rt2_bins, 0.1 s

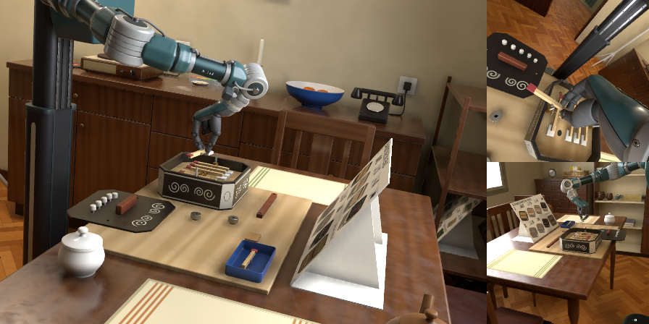R 497 -86 930, 0 -1 -100, -100 0 0, 3, tips 14 37 124, 23 55 125, 6 55 126, -10 43 56, -22 41 51. Base. Camera 1116 -1374 1321, -35 89 -28, 91 40 13

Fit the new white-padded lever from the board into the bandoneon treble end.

0 129 127 127 128 128 128 255 128 128 128 128 128 128 128 128 128 128 128 128 128 128 128 129 127 128
